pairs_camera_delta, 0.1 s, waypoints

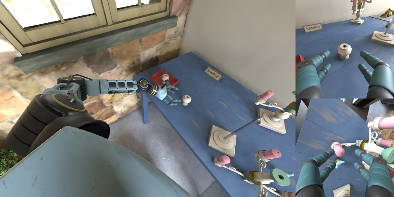R 555 328 363, -32 40 86, -82 -57 -3, 47, tips 19 -32 131, 19 31 131, -19 31 131, -19 -31 131. L 167 -14 683, 91 23 36, 2 81 -59, 70, tips 19 43 131, 19 -43 131, -19 -43 131, -19 43 131. Base. Camera 1422, 0 -59 -81

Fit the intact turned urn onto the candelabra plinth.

R: position x=+0 y=+0 z=+0 rotation rx=+0.3 ry=-0.7 rz=+0.4 grip=+1 thumb thumb_x=+0 thumb_y=+0 thumb_z=+0 index index_x=+0 index_y=+0 index_z=+0 middle middle_x=+0 middle_y=+0 middle_z=+0 ring ring_x=+0 ring_y=-1 ring_z=+0 | L: position x=+15 y=+6 z=+8 rotation rx=-0.1 ry=-0.4 rz=-0.4 grip=+1 thumb thumb_x=-1 thumb_y=+0 thumb_z=+0 index index_x=+0 index_y=+0 index_z=+0 middle middle_x=+0 middle_y=+0 middle_z=+0 ring ring_x=+0 ring_y=+0 ring_z=+0 | base forward=+0 left=+0 turn_left=+0.0
